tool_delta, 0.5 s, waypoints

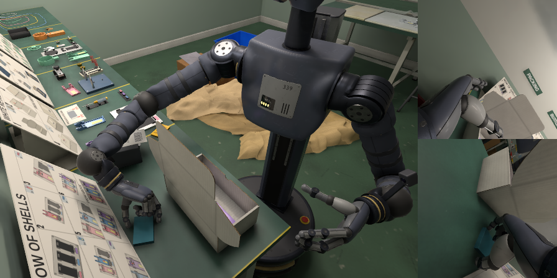R -198 656 393, 10 84 -53, 98 0 18, 47, tips 15 4 124, 15 89 125, 6 43 75, -10 40 66, -21 39 60. L 194 466 299, -95 -9 30, 30 -4 95, 96, tips 15 12 123, 21 -106 124, 4 -106 125, -13 -107 122, -28 -104 102. Base. Camera 670, -1 66 75, 100 2 0

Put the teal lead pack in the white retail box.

R500500500500500500470t501524498i502474498m500500498r500500497l500500498 L500500500 B500500500
